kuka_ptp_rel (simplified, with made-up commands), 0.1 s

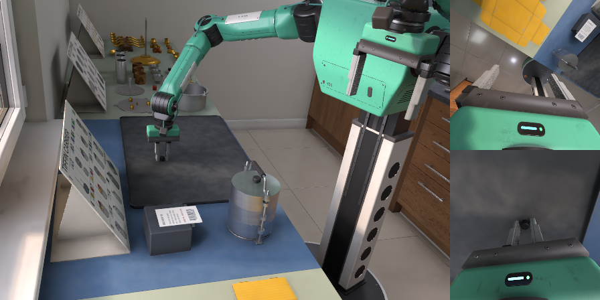R joints 57 64 -93 91 -107 58 -39, 506 -454 779, 0 0 -100, 94 -33 0, 23. L joints 111 59 -87 104 -73 107 -132, 532 331 1287, 0 -1 -100, 0 -100 1, 110. Torso joints 737. Base. Camera 1168 691 1504, -57 -68 -46, -80 60 10

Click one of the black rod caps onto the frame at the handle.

R: GRIP(0.0)
